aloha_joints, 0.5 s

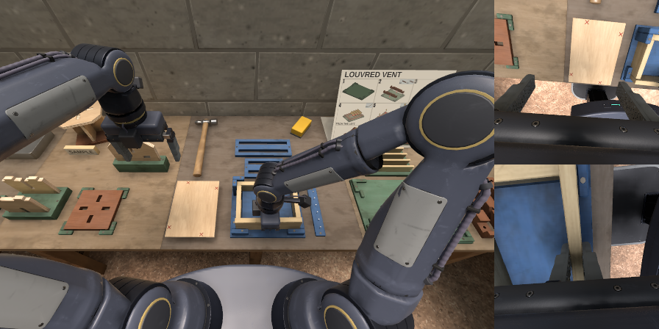R joints -20 33 15 128 -43 42 -18, 300 -63 71, 0 -5 -100, -100 0 0, 14. L joints -10 4 1 101 -20 80 15, 381 232 286, 0 0 -100, 0 -100 0, 110. Torso joints 515. Base. Head 0 53. Camera 46 1 700, 60 0 -80, 0 -100 0
[-0.173, 0.070, 0.020, 1.757, -0.349, 1.395, 0.269, 1.00, -0.348, 0.571, 0.269, 2.238, -0.744, 0.733, -0.319, 0.13, 0.515, 0.000, 0.000, 0.000, -0.001, 0.930]

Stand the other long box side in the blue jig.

[-0.173, 0.070, 0.020, 1.757, -0.348, 1.395, 0.269, 1.00, -0.317, 0.587, 0.247, 2.267, -0.781, 0.646, -0.320, 0.27, 0.515, 0.000, 0.000, 0.000, 0.000, 0.930]
